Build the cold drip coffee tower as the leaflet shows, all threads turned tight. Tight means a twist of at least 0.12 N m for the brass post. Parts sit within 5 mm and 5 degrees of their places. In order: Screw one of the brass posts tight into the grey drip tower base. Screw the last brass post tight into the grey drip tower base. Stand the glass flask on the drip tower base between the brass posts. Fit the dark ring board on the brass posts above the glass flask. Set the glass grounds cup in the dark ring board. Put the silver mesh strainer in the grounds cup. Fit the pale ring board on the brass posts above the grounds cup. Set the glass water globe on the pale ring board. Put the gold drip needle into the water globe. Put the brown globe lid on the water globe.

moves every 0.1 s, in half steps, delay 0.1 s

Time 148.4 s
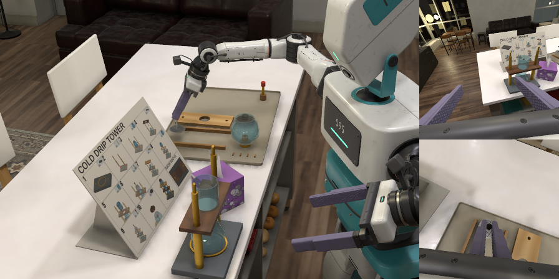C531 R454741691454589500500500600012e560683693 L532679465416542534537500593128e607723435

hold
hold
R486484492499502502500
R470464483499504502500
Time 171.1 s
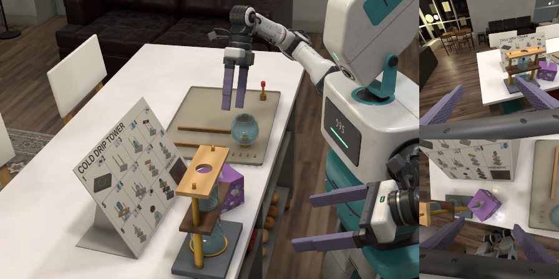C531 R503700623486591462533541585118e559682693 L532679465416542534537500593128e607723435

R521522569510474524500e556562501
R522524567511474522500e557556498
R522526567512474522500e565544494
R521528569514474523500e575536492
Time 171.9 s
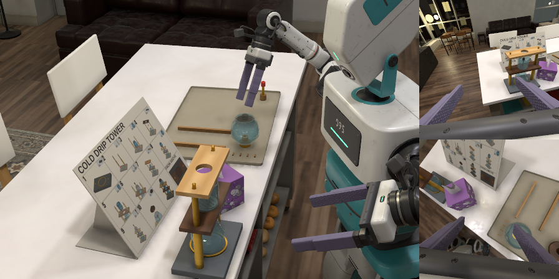C531 R513712656467589467480527594118e591702691 L532679465416542534537500593128e607723435

R533546577522476520500e592506465
R531550571520478519500e571524460
R526552563519480517500
R516552545515484511500
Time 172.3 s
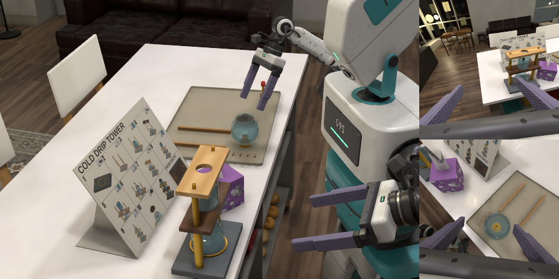C531 R520722673459587474460509591118e611705684 L532679465416542534537500593128e607723435

R504546521508492506500
R498532506
R498514499
hold
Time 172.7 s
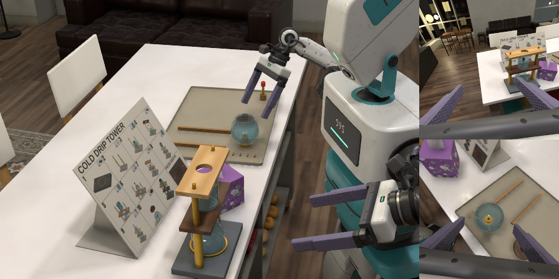C531 R522732679455586477453500589118e617709678 L532679465416542534537500593128e607723435

hold
hold
R491520496e494510498
R480542492e495516496
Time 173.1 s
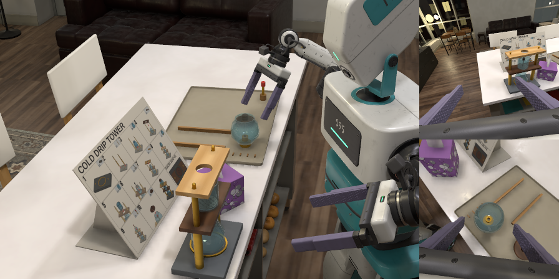C531 R522733679456587477454500589118e617709678 L532679465416542534537500593128e607723435

R473554487e494514498
R473554487e494512498
R477548488e494510498
R480542492
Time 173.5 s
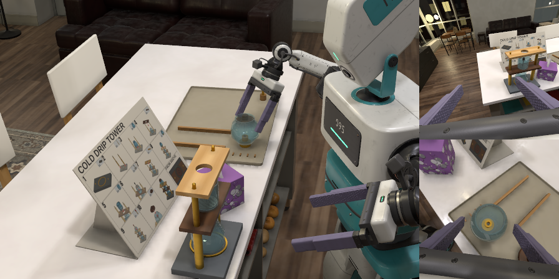C531 R516745676456587477454500589118e615712678 L532679465416542534537500593128e607723435

R482536492e500492504
R486530492e503480508
R493518495e504484506
hold
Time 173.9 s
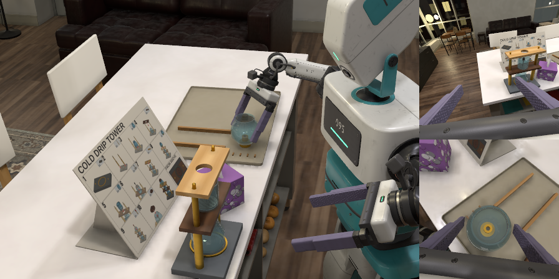C531 R513752674456587477454500589118e615711679 L532679465416542534537500593128e607723435

hold
R500498500500500500495
hold
hold
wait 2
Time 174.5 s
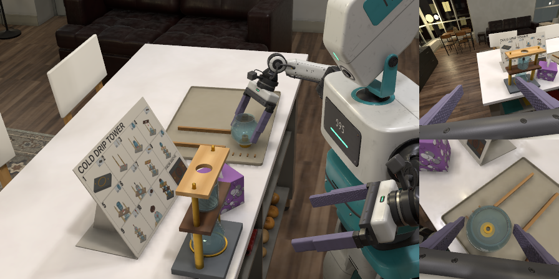C531 R512752674456587477454500589117e615710679 L532679465416542534537500593128e607723435

R500500500500500500495
hold
R500500500500500500495
hold
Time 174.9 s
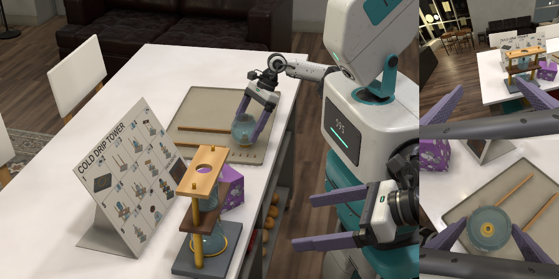C531 R513752674456587477454500589108e615710679 L532679465416542534537500593128e607723435

R500500500500500500495
hold
R500500500500500500495
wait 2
R500498500
R500484500
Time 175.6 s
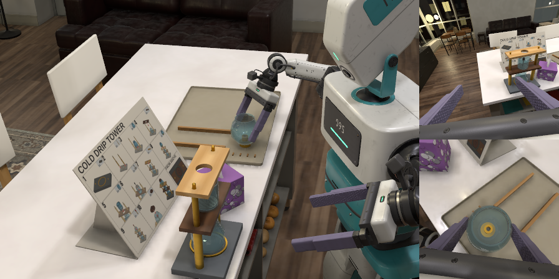C531 R513752674456587477454500589099e615710679 L532679465416542534537500593128e607723435

R500468500
R500458500
R500452500e490494509
R500458500
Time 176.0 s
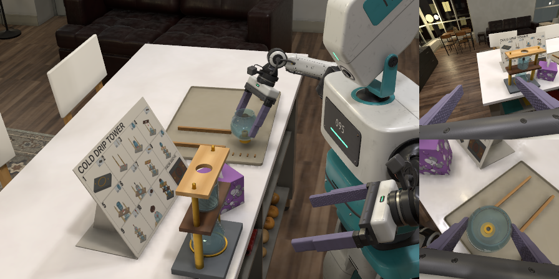C531 R512747674456587477454500589099e614708680 L532679465416542534537500593128e607723435

R500468500
R500482500
hold
hold
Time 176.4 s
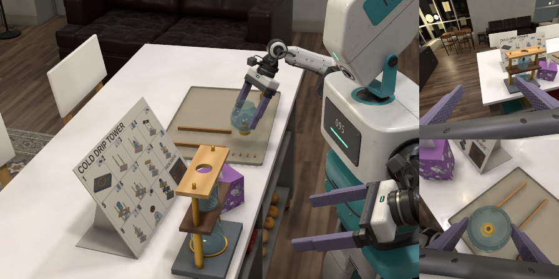C531 R513740674456587477454500589099e612707682 L532679465416542534537500593128e607723435

hold
R483492484500498500500
R464486466
R449478451500496500500e447486530
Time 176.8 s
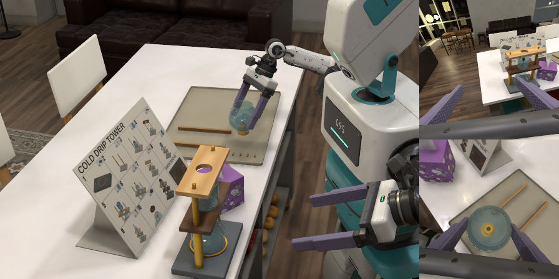C531 R510739672456587476453500588099e611706683 L532679465416542534537500593128e607723435

R438468440499496502500e428482533
R434458434499496502500e416470535
R436450430499496502500e415462532
R441442428499496502500e411460526
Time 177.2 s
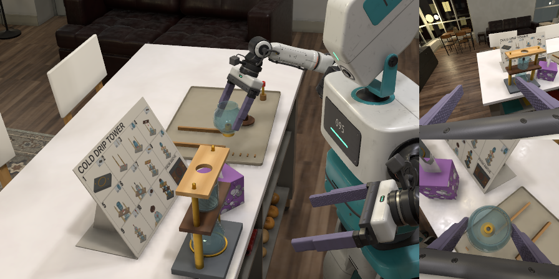C531 R496731658457587475450500587099e596701690 L532679465416542534537500593128e607723435

R445438428500496500500e407456520
R451434430500496500500e402452512
R454432429499496502500
R457432426
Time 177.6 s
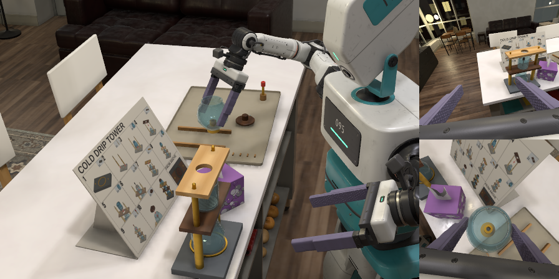C531 R485718643458587474448500585099e575691695 L532679465416542534537500593128e607724435

R460430425499496502500
R464430425
R467430423499496502500
R472432421e427438468
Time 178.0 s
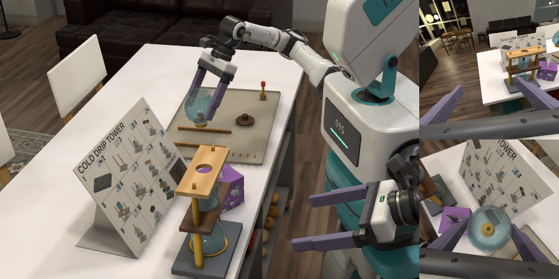C531 R476702626458587473446500584099e555679692 L532679465416542534537500593128e607723435

R475434418500496500500
R479434415
R482438413499496502500
R485442410
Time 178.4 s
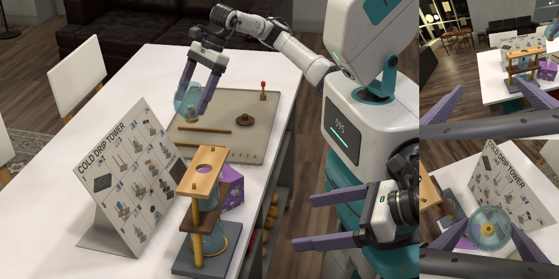C531 R471688607459587472444500583099e538665683 L532679465416542534537500593128e607723435

R491446406499496502500
R497450403e456444434
R500456400499496502500e464444431
R507464399
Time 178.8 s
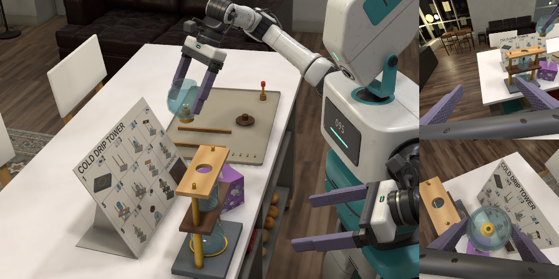C531 R469677586460587472442500581099e526652669 L532679465416542534537500593128e607723435

R514474398500496500500
R521486396
R526496396497496501500
R533508399497496501500
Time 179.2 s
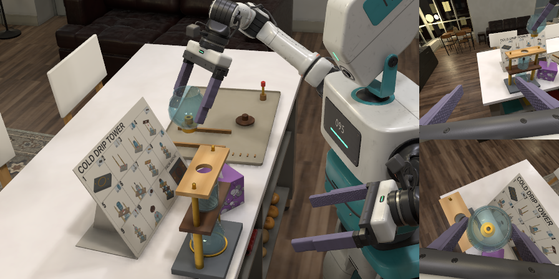C531 R473672563461587471440499580099e519643652 L532679465416542534537500593128e607723435

R536518407499496502500e487478438
R531530424500496500500e490486450
R525538445e490498466
R515542469498498499500e489508485
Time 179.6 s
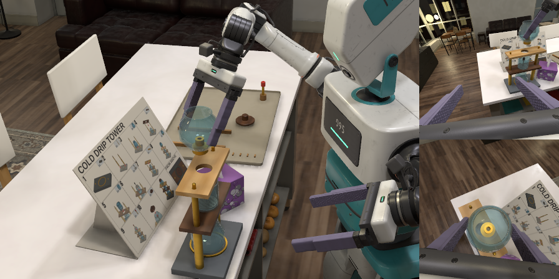C531 R480678544461587470438499578099e516638638 L532679465416542534537500593128e607723435

R507538488e492510499
R503522499
hold
hold
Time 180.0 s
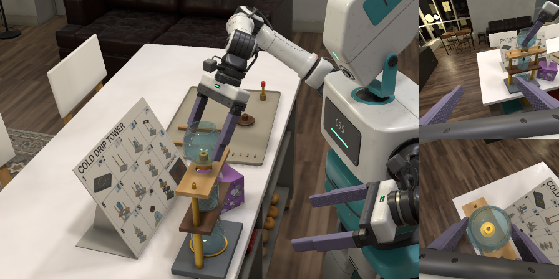C531 R481684541461587469437500578099e514640636 L532679465416542534537500593128e607723435

hold
R500508500
R500516500
R500520500
R500518500
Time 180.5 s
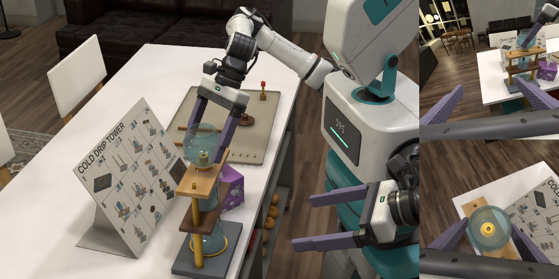C531 R481686541461587469437500578099e514641636 L532679465416542534537500593128e607723435

R500516500
R500514500
R500508500
hold
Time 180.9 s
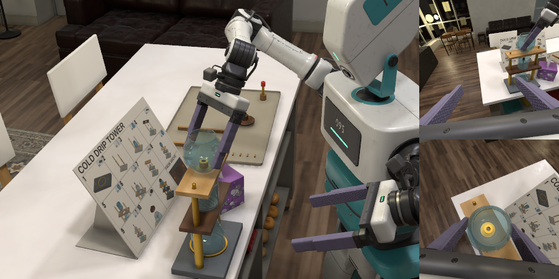C531 R481690541461587469437500578099e513642637 L532679465416542534537500593128e607723435

hold
R500502500500500500514
hold
hold
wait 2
